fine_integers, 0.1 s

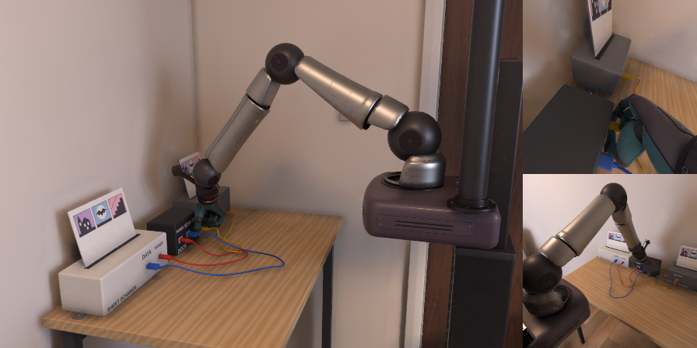R 657 -93 28, 32 13 -94, -4 -99 -15, 3, tips 13 35 105, 18 60 107, 6 46 63, -10 43 55, -22 42 51. Base. Camera 8 1177 551, 33 -91 -24, -94 -33 -1
65713,-9330,2799,-29591,954,-4831,301,1313,3505,10520,1809,6047,10716,637,4564,6265,-997,4292,5523,-2202,4205,5070,0,0,0

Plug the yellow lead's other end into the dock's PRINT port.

65595,-9380,2828,-29607,799,-4799,0,2013,5305,9520,2209,4247,9716,639,4562,6273,-1007,4311,5488,-2142,4131,5112,-29,-7,-5
